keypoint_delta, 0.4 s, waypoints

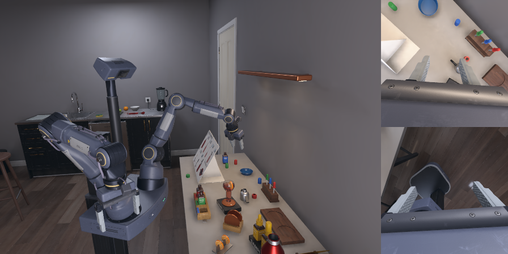R -249 479 661, 0 100 0, -73 0 -68, 110. L 273 502 1369, 28 93 26, 68 0 -73, 56. Base. Camera 808, -1 26 97, 100 4 0

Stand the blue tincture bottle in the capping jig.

R500500500 L587447523513485552491486525 B500500500
